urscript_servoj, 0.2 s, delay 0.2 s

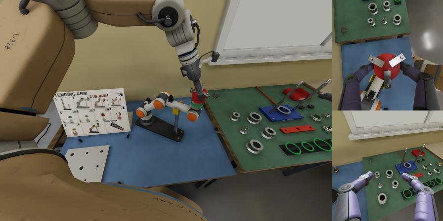R joints 140 65 -125 120 -45 -19 -139, 529 -342 447, 85 15 -51, 17 -99 0, 66, tips 0 -42 146, 0 41 147. L joints 122 14 -109 83 -55 28 -165, 475 53 380, 17 -38 -91, -90 -43 1, 50, tips 0 32 146, 0 -35 146. Torso joints 546. Base. Head 24 47. Camera 91 30 663, 62 28 -73, 41 -91 0
servoj([2.4425, 1.1268, -2.1862, 2.0985, -0.7877, -0.3240, -2.4265]) # right
rq_move(121) # right
set_thumb([0.000, -0.042, 0.146]) # right
set_index([0.000, 0.041, 0.147]) # right
servoj([2.1368, 0.2518, -1.9010, 1.4566, -0.9637, 0.4928, -2.8738]) # left
rq_move(153) # left
set_thumb([0.000, 0.032, 0.146]) # left
set_index([0.000, -0.035, 0.146]) # left
set_torso([0.546])
set_base([0.000, 0.000, 0.0000])
set_head([0.4205, 0.8190])

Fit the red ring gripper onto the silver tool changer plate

servoj([2.4435, 1.1244, -2.1854, 2.0998, -0.7897, -0.3248, -2.4230]) # right
servoj([2.1456, 0.2540, -1.9006, 1.4562, -0.9726, 0.5047, -2.8749]) # left
rq_move(183) # left
set_thumb([0.000, 0.008, 0.138]) # left
set_index([0.000, 0.002, 0.134]) # left
set_base([0.000, 0.000, -0.0001])
